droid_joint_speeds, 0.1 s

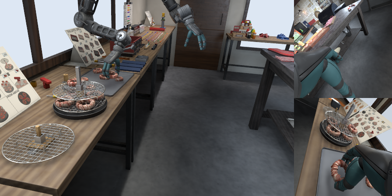R joints -25 14 -2 110 -24 -89 101, 290 -392 946, 0 1 -100, -2 -100 -1, 60, tips 15 9 124, 24 85 125, 6 84 125, -10 40 59. L joints 33 18 -53 94 8 -78 53, 561 44 1103, 0 0 -100, -100 0 0, 96, tips 15 12 123, 21 -106 124, 4 -106 125, -13 -107 122. Torso joints 638. Base. Camera 1245 -1207 1368, -58 70 -42, 75 66 5

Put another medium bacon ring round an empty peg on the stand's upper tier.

[0.48, 0.16, 0.26, -0.22, 0.26, -0.19, -0.27, 0.53, 0.000, 0.000, 0.000, 0.000, 0.000, 0.000, 0.000, 0.000, 0.000, 0.000, 0.000, 0.000, 0.00, 0.00, 0.00, -0.01, 0.00, 0.01, 0.00, 0.00, 0.000, 0.000, 0.000, 0.000, 0.000, 0.000, 0.000, 0.000, 0.000, 0.000, 0.000, 0.000, 0.003, 0.000, 0.000, 0.00]
